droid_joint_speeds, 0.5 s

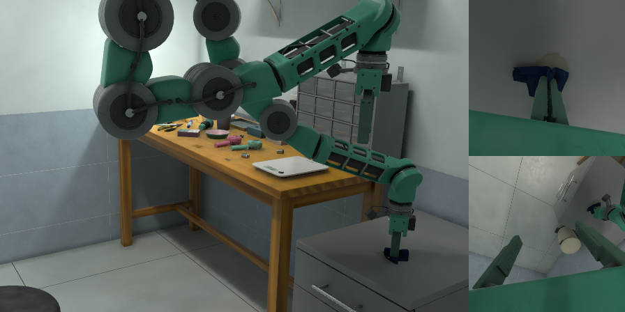R joints -36 -8 94 32 106 164 142, 401 50 1013, 0 0 -100, 0 100 0, 104. L joints 13 15 22 36 155 87 142, 506 351 596, 0 0 -100, 0 100 0, 3. Torso joints 262. Base. Camera 434 -1110 1254, -26 93 -26, 96 28 3

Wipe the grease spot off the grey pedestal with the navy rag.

[0.00, -0.01, -0.02, 0.02, 0.01, -0.01, 0.01, 0.00, 0.07, -0.37, 0.17, 0.29, -0.04, 0.11, -0.11, 1.00, 0.005, 0.000, 0.000, 0.000]
